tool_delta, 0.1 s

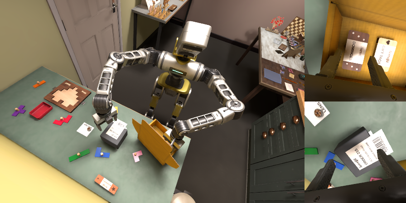R -159 723 348, 0 100 0, 74 0 68, 86. L 194 819 261, -15 98 -15, -70 0 72, 54. Base. Camera 875, 10 81 58, 99 -12 0

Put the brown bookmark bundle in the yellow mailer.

R500500500 L509498456500500500500 B500500500
